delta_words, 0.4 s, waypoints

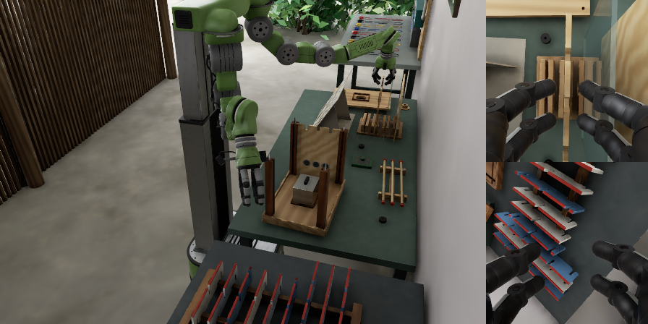R -1 732 952, 9 82 -57, -13 57 81, 46, tips 18 -31 147, 18 31 147, -18 31 147, -18 -31 147. L 662 813 1996, 10 94 32, 94 1 -34, 20, tips 18 18 147, 18 -18 147, -18 -18 147, -18 18 147. Base. Camera 1085, -2 54 84, 100 4 0

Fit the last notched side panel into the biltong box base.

R right 0 tipaway 0 close 1t500500500i500500500m500500500r500500500 L down 25 tipaway 0 open 1t500500500i500500500m500500500r500500500 B500500500
